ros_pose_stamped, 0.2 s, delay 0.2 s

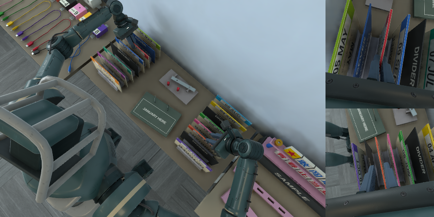R 440 -288 947, 0 50 -87, 100 0 0, 21. L 557 305 864, 0 -50 -87, -100 0 0, 5. Base. Camera 154 -236 1807, 26 20 -95, 69 -72 4
right_pose: {position: {x: 0.4396, y: -0.2876, z: 0.9474}, orientation: {x: -0.682, y: -0.684, z: -0.183, w: 0.183}}
right_gripper: {position: 0.0207}
left_pose: {position: {x: 0.5574, y: 0.3047, z: 0.8643}, orientation: {x: 0.683, y: -0.683, z: 0.183, w: 0.184}}
left_gripper: {position: 0.0047}
base: {forward: 0.0000, left: 0.0000, turn_left: 0.000}

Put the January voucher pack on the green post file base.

right_pose: {position: {x: 0.4396, y: -0.2876, z: 0.9474}, orientation: {x: -0.682, y: -0.684, z: -0.184, w: 0.183}}
left_pose: {position: {x: 0.5574, y: 0.3047, z: 0.8843}, orientation: {x: 0.683, y: -0.682, z: 0.183, w: 0.184}}
left_gripper: {position: 0.0005}
